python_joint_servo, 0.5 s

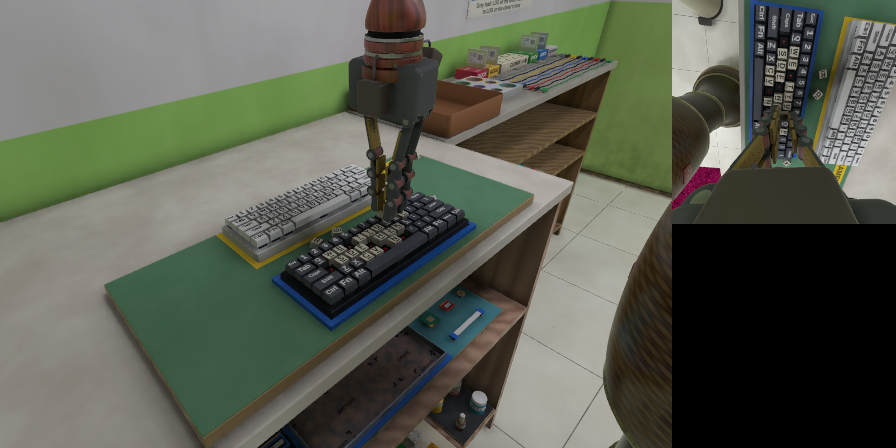R joints -37 10 37 102 -1 30 -71, 416 291 92, 1 0 -100, 95 33 1, 14. Torso joints 257. Camera 45 595 364, 72 -43 -54, -53 -85 -3
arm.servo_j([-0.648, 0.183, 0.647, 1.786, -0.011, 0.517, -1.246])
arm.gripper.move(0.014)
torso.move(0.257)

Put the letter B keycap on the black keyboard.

arm.servo_j([-0.738, 0.186, 0.666, 1.800, -0.003, 0.483, -1.006])
arm.gripper.move(0.013)
